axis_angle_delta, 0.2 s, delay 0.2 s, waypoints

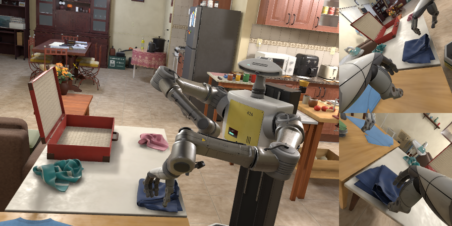R 502 18 110, 3 -1 -100, 90 -43 3, 53, tips 13 16 134, 25 85 135, 7 85 135, -12 86 131. L 734 202 151, 0 0 -100, -2 100 0, 52, tips 13 -17 134, 25 -85 136, 6 -85 135, -12 -85 131. Base. Camera 1338 996 762, -58 -76 -29, -81 57 11

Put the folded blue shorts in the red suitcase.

right position: 2.9 -1.5 -0.1; rotation: -0.30 -0.76 0.58 1.9; gripper: 5.6; thumb: 0.0 -0.1 0.0; index: 0.0 0.1 0.0; middle: 0.0 0.1 0.0; ring: 0.0 0.1 0.0
left position: 0.0 0.0 0.1; rotation: -0.13 0.78 0.61 0.3; gripper: 5.2; thumb: -0.1 0.0 0.0; index: 0.0 0.0 0.0; middle: 0.0 0.0 0.0; ring: 0.0 0.0 0.0
base: 0.0 0.0 0.0
